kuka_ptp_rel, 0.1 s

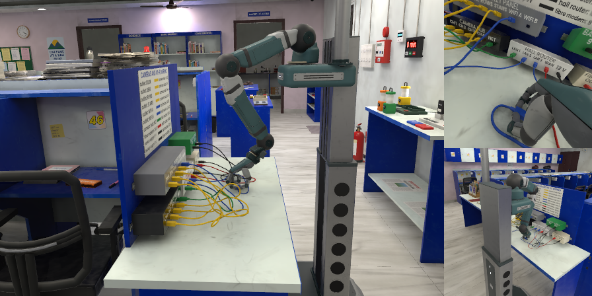R joints -23 101 112 -75 33, 328 147 3, 1 36 -93, 100 -5 -1, 4, tips 18 33 107, 19 58 109, 6 45 63. Torso joints 928. Base. Camera 282 1582 546, 7 -97 -24, -100 -7 -3

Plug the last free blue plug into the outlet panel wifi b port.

PTP_REL {A1 -0.12, A2 0.24, A3 -0.31, A4 0.03, A5 0.18}
GRIP(0.5)
SET_thumb({thumb_x -0.1, thumb_y -2.4, thumb_z 1.8})
SET_index({index_x 0.1, index_y 1.5, index_z 1.5})
